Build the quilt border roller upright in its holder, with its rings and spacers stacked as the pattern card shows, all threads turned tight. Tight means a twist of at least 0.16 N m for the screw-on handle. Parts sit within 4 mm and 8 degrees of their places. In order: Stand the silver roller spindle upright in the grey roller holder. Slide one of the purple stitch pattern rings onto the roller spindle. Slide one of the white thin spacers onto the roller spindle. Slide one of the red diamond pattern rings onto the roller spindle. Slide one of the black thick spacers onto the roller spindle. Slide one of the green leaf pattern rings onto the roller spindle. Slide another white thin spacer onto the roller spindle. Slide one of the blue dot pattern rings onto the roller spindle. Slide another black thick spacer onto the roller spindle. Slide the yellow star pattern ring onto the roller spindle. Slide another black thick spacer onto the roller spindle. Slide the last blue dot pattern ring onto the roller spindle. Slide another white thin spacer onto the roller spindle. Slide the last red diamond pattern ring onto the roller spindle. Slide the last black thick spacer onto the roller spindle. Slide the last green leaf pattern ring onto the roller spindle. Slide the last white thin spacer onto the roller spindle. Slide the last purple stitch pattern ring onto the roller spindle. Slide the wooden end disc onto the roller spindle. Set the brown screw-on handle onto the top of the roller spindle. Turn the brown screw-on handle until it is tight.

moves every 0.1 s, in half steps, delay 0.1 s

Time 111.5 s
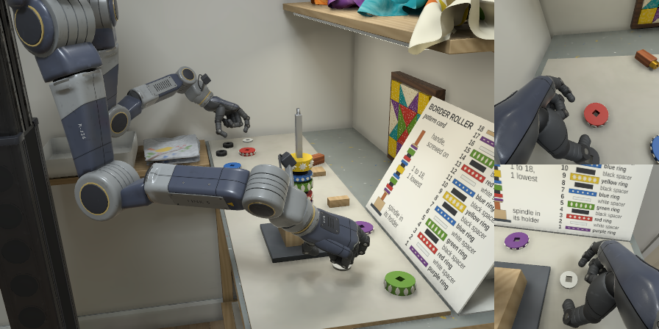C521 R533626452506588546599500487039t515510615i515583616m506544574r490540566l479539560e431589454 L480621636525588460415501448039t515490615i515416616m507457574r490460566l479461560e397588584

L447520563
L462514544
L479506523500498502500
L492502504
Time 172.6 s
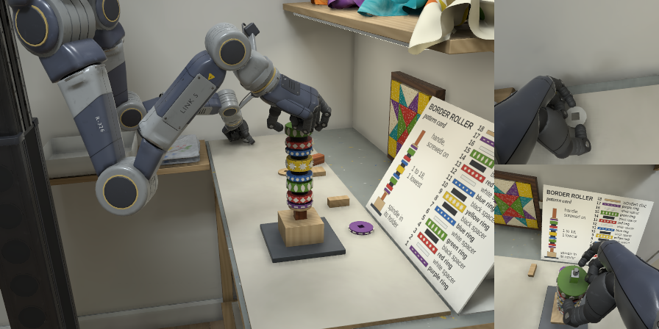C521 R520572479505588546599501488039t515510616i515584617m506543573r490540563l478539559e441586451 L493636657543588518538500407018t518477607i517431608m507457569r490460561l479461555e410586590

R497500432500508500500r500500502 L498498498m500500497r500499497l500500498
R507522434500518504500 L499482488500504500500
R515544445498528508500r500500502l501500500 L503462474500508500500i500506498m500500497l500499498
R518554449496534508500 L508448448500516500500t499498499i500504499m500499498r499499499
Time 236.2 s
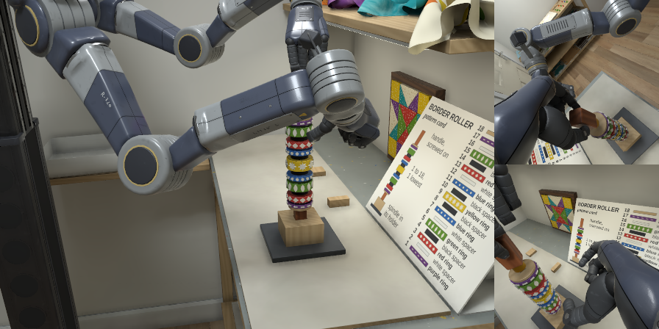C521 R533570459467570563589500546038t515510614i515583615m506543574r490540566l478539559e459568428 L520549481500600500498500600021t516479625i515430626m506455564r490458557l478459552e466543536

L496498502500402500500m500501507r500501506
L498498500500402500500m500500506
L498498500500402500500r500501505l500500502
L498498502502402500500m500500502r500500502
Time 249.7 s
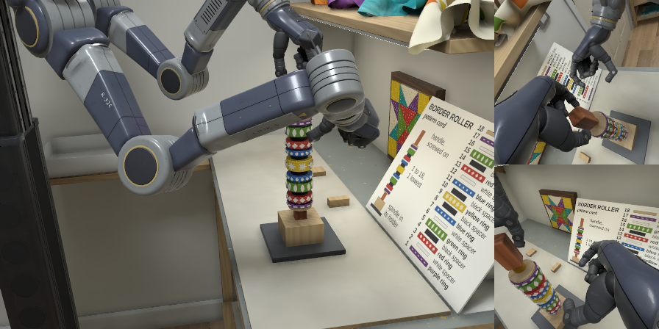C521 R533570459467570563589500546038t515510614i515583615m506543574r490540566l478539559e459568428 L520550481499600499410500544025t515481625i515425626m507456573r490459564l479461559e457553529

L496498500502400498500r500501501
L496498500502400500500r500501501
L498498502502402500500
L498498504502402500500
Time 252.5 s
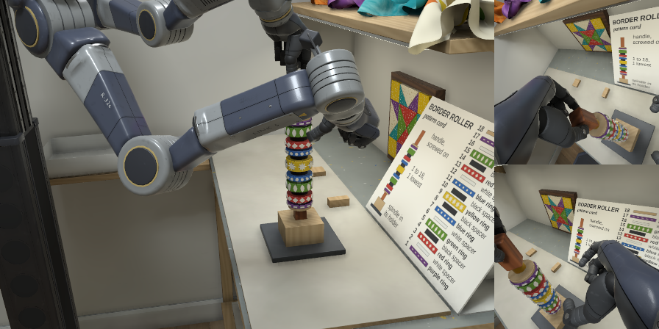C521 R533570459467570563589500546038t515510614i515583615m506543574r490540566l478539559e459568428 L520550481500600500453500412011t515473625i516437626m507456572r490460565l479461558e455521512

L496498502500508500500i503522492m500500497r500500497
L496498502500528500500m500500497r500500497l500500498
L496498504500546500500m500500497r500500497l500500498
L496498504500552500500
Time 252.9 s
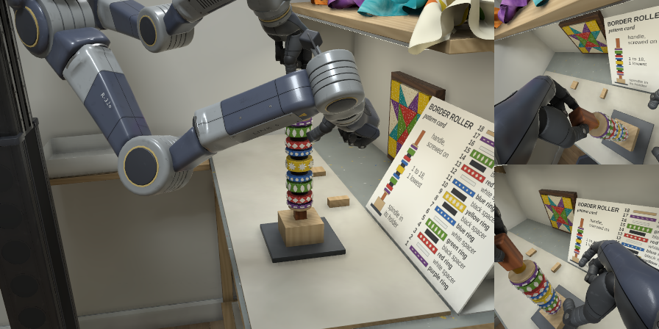C521 R533570459467570563589500546038t515510614i515583615m506543574r490540566l478539559e459568428 L520550481500600500441500419011t516472624i515437625m507456569r490460561l479461556e454531513

L496498502500564500500t501478493m500500497r500499497l500499498
L496498502500584500500
L498498502500598500500m500500497r500499498l500499498
L498498502500604500500
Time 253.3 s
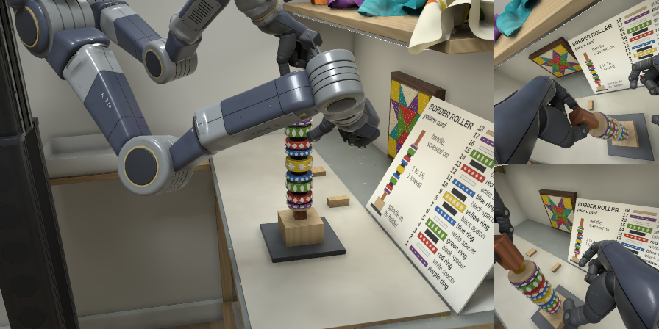C521 R533570459467570563589500546038t515510614i515583615m506543574r490540566l478539559e459568428 L520550481500600500408500462011t516472624i515437625m507456566r490459558l479460553e455547521

L496498502500604500500m500499498r500499499l500499498
L496498502500604500500
L496498502500604500500
L498498502500604502500i504522492r499499499
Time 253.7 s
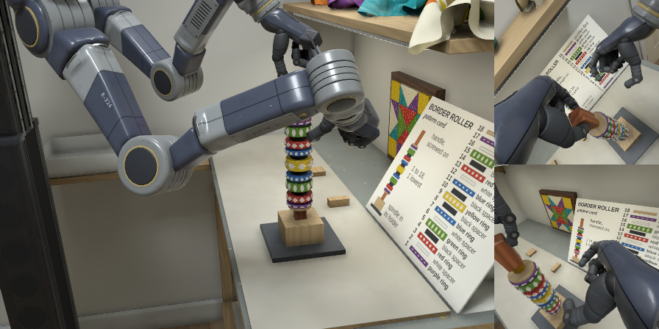C521 R533570459467570563589500546038t515510614i515583615m506543574r490540566l478539559e459568428 L520550481500600501407500538011t516472624i515437625m507455563r490458557l478459551e457554530

L498498502498604502500
L496498502498606502500
L496498502498606500500
L496498502500604502500
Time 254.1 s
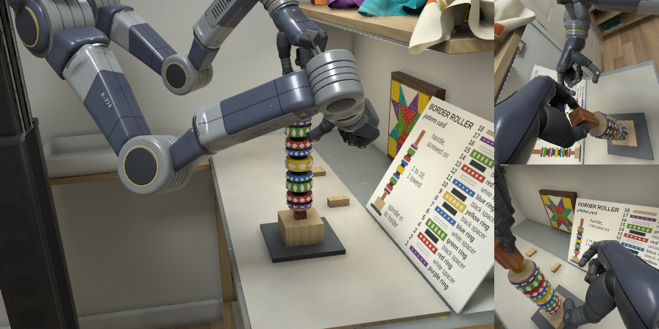C521 R533570459467570563589500546038t515510614i515583615m506543574r490540566l478539559e459568428 L520550481500600501461499592011t516472624i516437626m507455563r490458556l478458551e464547535

L496498502500596502500
L496498502498578502500
L496498504498564500500
L496498504500556500500
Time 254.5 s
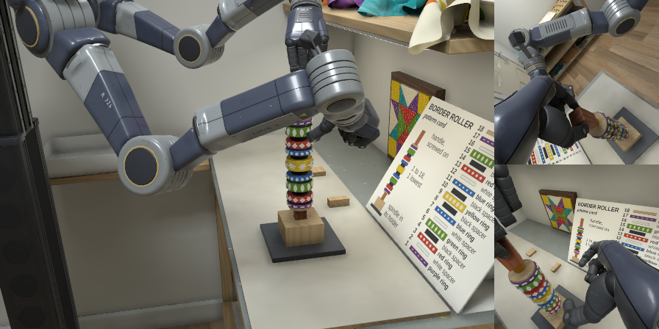C521 R533570459467570563589500546038t515510614i515583615m506543574r490540566l478539559e459568428 L520550481500600500525500597011t516472624i516437626m507455563r490458556l478458551e470531535

L494498504500538500500
L494498502500516500500
hold
hold
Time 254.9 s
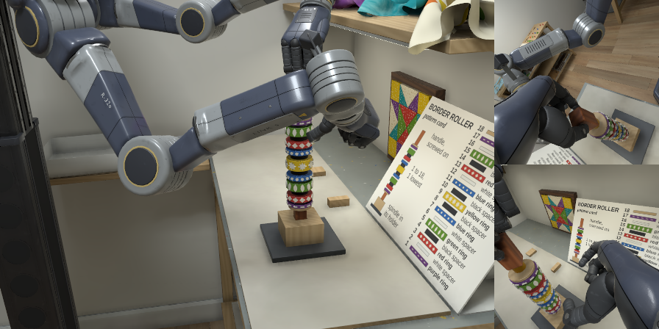C521 R533570459467570563589500546038t515510614i515583615m506543574r490540566l478539559e459568428 L520550481500600500547500588011t516472624i516437626m507455563r490458556l478458551e471522535

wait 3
L494496502
hold
hold
L496496502500498500500t501481494i502519493
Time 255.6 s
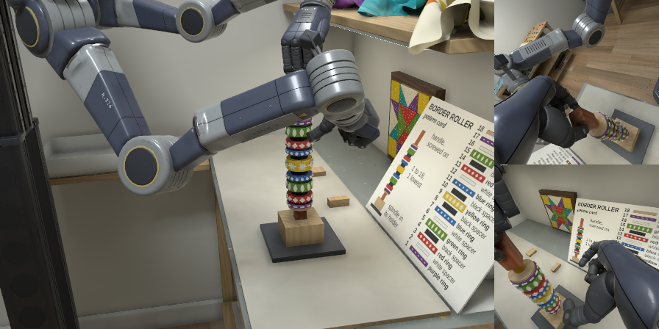C521 R533570459467570563589500546038t515510614i515583615m506543574r490540566l478539559e459568428 L520550481500600500547500588011t515472624i516437626m507455563r490458556l478458551e471523535

L496496504500494500500t501492498i501508498
L494496504500480498500t500501500i501500500
L494496504500462498500t500502500i500498500
L496498502500440500500t500502500i500497500
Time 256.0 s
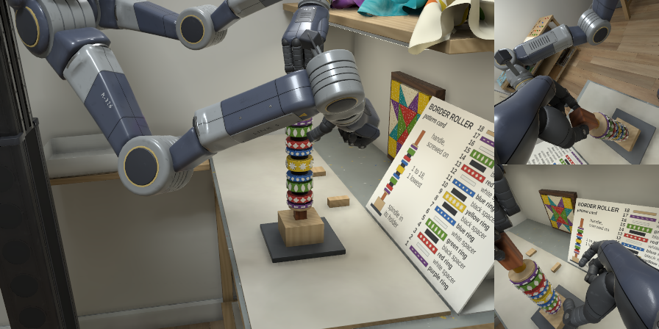C521 R533570459467570563589500546038t515510614i515583615m506543574r490540566l478539559e459568428 L520549481500600500532500595014t515475625i516435626m507455563r490458556l478458551e470531535

L496500502500424500500t501503500i500496500
L496500502500412500500t501509500i500490500m500502503r500500503l500500502e468576493
L498498502500406500500t500507500i500491499m499500506r500501504l500501503
L498498500500402500500t500503500m499500506r501503504l501502506
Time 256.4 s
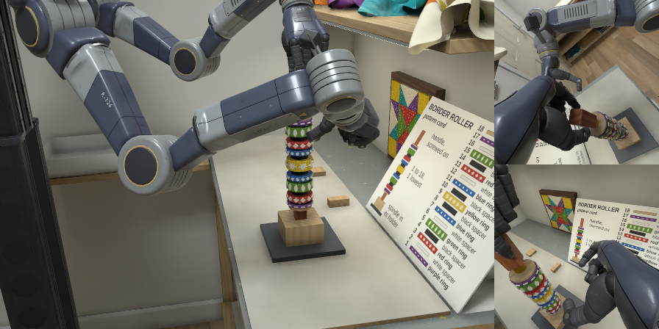C521 R533570459467570563589500546038t515510614i515583615m506543574r490540566l478539559e459568428 L520550481500600500470500595025t515482625i516426626m507456566r490458559l478459553e464547535

L498498500500402500500i500499500m500500506r500501505
L496498500500402500500m500501505r500501504l500500503
L496498502500402500500r500499503l500500502
L498500502502402500500m500500502r500500502l500500502
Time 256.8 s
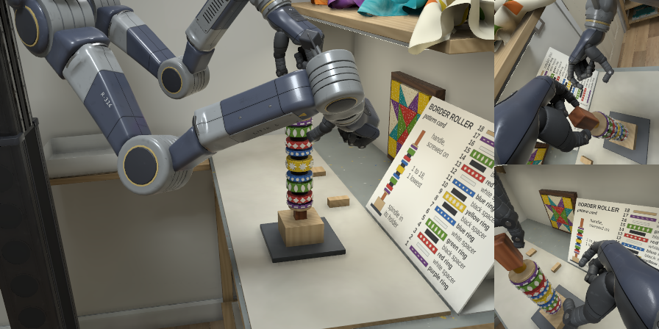C521 R533570459467570563589500546038t515510614i515583615m506543574r490540566l478539559e459568428 L520549481500600499413500550026t515481625i516425626m506456573r490460564l478460558e458554531

L498500502502402500500m500500501r500500502
L498498502502402500500
L498498502502400500500r500500501l501501501
L496498502502400500500
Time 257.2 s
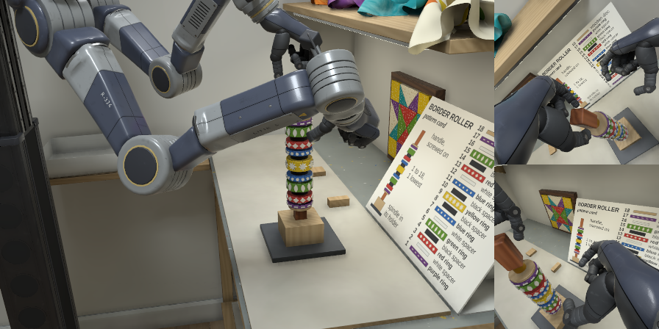C521 R533570459467570563589500546038t515510614i515583615m506543574r490540566l478539559e459568428 L520550481500600499401500488026t515481625i516425626m506456574r490460566l478460559e455550525

L496498502502402500500
L496498502500416500500
L496498502500436500500
L496498504500446500500
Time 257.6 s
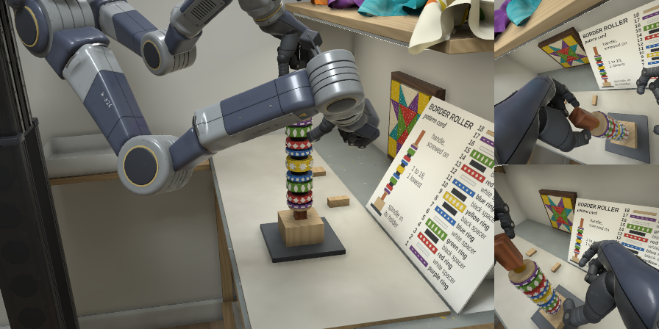C521 R533570459467570563589500546038t515510614i515583615m506543574r490540566l478539559e459568428 L520550481499600500433499425026t515481625i516425626m506456574r490460566l479461560e454532514

L496498504500450500500
L496498502500468500500
hold
L496500504500498500500
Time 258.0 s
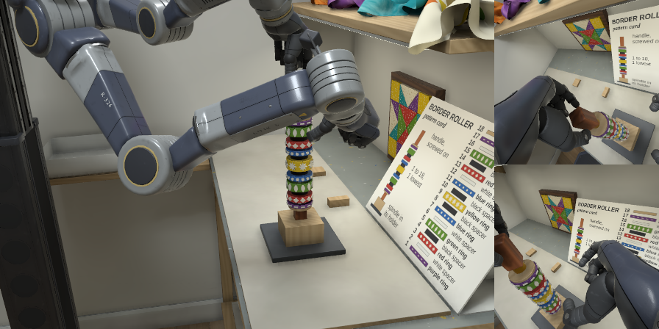C521 R533570459467570563589500546038t515510614i515583615m506543574r490540566l478539559e459568428 L520549481499600500453500412026t515481625i516425626m506456574r490460566l479461560e455520511

hold
L496498504
Lt500497500i500503500
Lt500495500i500505500
Lt499495500i499505500
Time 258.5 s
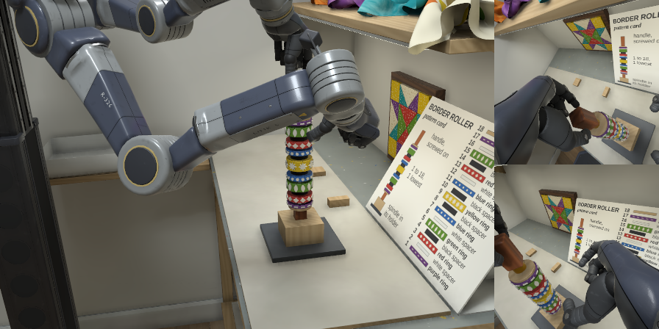C521 R533570459467570563589500546038t515510614i515583615m506543574r490540566l478539559e459568428 L520549481499600500454500411022t515479625i516428626m506456574r490460566l479461560e455519511

Lt499495500i499505500
Lt500495500i500506500
Lt500495500i500506500
Lt500495500i500506500
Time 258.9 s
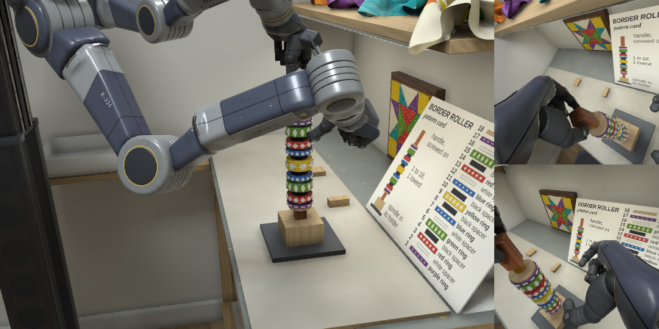C521 R533570459467570563589500546038t515510614i515583615m506543574r490540566l478539559e459568428 L520549481499600500454500411013t515473625i515434626m506456574r490460566l479461560e455519511

Lt500498499i500503499
Lt501490497i502511497m500500498r500500499l500499498
Lt502482494i503518493m500500497r500500497l500500497
L496498504500502498500t502478493i503521492m500500497
L496498504500516498500m500500497r500500497l501500497
L496498504500536500500m500500497r500500497
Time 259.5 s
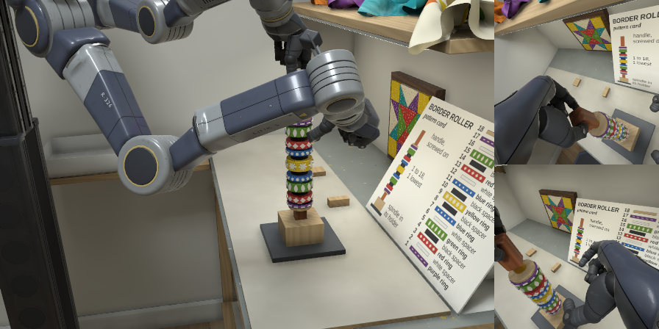C521 R533570459467570563589500546038t515510614i515583615m506543574r490540566l478539559e459568428 L520550481500600500453500412010t515472624i515436625m506456571r490460563l479461557e455520511

L496498504500548500500m500500497l501499498
L496498504500550500500m500500497r500500497l500500498
L496498502498564500500
L498498502498586500500m500500497r500499497l500500498
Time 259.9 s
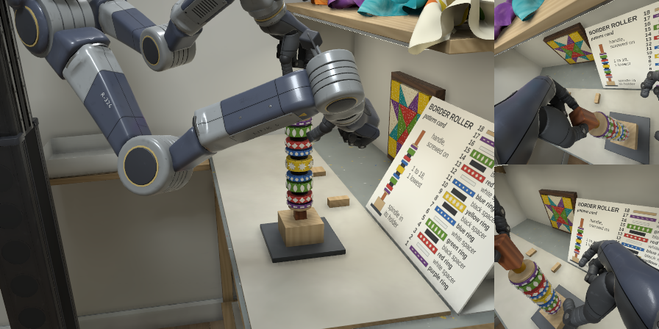C521 R533570459467570563589500546038t515510614i515583615m506543574r490540566l478539559e459568428 L520550481500600500424500435010t515471624i515436625m507456567r490460560l479461554e454539516

L498498502500600498500
L496498502500604498500m500500497l500499498
L496498502500604500500m500499498r499499498
L498500502500604500500
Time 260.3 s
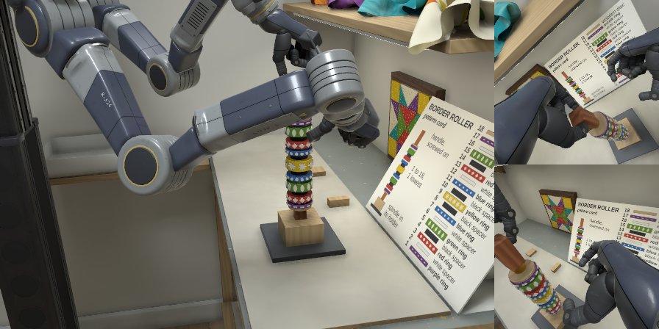C521 R533570459467570563589500546038t515510614i515583615m506543574r490540566l478539559e459568428 L520550481500600500400500494010t515471624i515436625m507456565r490459558l479460552e455550524

L498500502500606500500
L496498502500606500500m500500499r500498499l500499499
L496498502498604502500
L498500502498604502500
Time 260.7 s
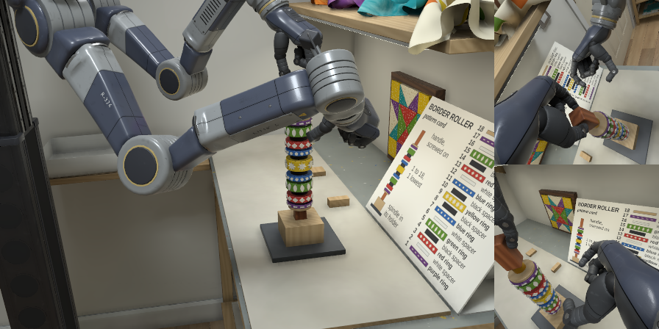C521 R533570459467570563589500546038t515510614i515583615m506543574r490540566l478539559e459568428 L520550481500600501432500573011t515471624i515436625m507455563r490458556l478459551e460552533

L498500502498604502500
L496498502500604502500
L496498502498592500500
L496498502498574500500
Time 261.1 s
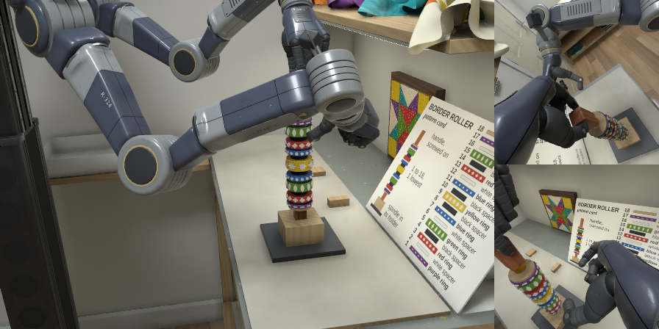C521 R533570459467570563589500546038t515510614i515583615m506543574r490540566l478539559e459568428 L520550481500600501502499600011t515471624i515436625m507455562r490457556l478459551e468538536

L496498502500562502500
L494498502500554500500
L494498504500534500500
hold
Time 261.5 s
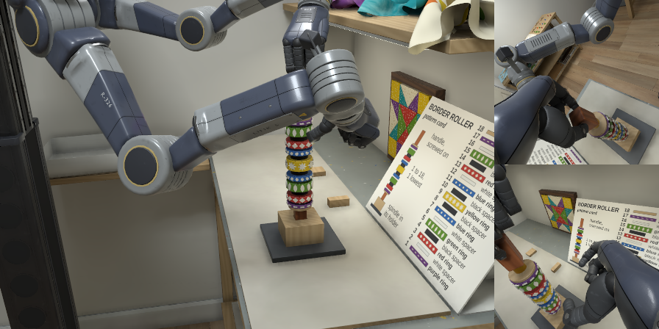C521 R533570459467570563589500546038t515510614i515583615m506543574r490540566l478539559e459568428 L520550481500600500544500590011t515471624i515436625m507455562r490457556l478459551e471523535

L496498502500502500500
hold
hold
L494498502498498500500t501483495i503517495
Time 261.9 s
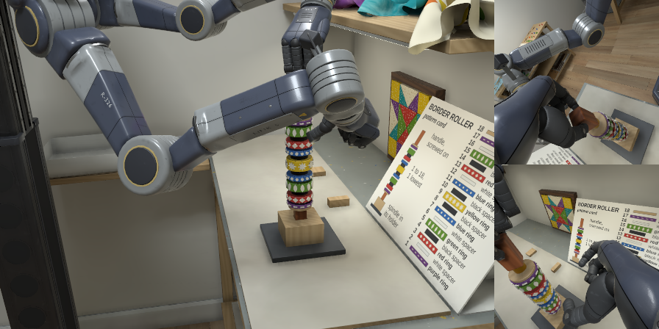C521 R533570459467570563589500546038t515510614i515583615m506543574r490540566l478539559e459568428 L520550481500600501547500588011t515471624i515436625m507455562r490457556l478459551e471522535

L494498502498494498500t500493498i501506498
L496498504500480498500t500501500i500499500
L496498504500462500500t500502500i500498500
L496500502500440500500t501503500i500497500
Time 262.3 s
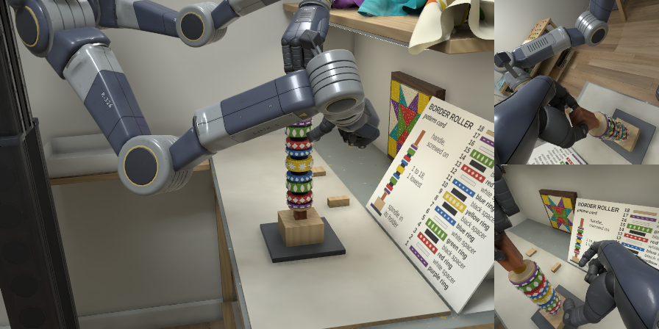C521 R533570459467570563589500546038t515510614i515583615m506543574r490540566l478539559e459568428 L520550481500600500537500593013t515473624i515434625m507455562r490457556l478459551e470531536

L496500502500424500500t501504500i500497500
L496500502500412500500t501507500i500493500m500501505r500501502l500501501
L496498502500406500500t500506500m500502507r500502506l501502505e465564490
L496498500500404500500m500502507r500502504l500501504
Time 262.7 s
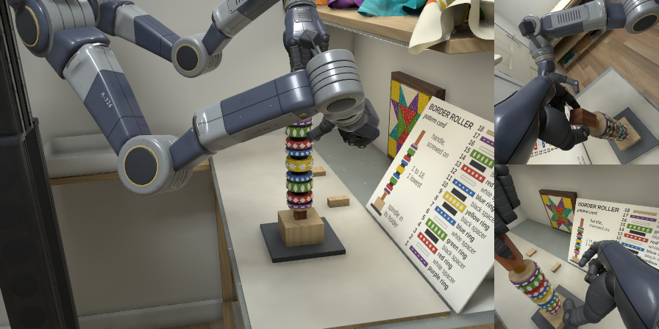C521 R533570459467570563589500546038t515510614i515583615m506543574r490540566l478539559e459568428 L520550481500600500479500598021t516479624i515429625m507456565r490458557l478459551e464548535

L498498500500402500500m500500506r500503504l501501506
L498498502500402500500i500499500m500499505r500502504
L498498502500402500500l501501504
L498498502502400500500l500500502
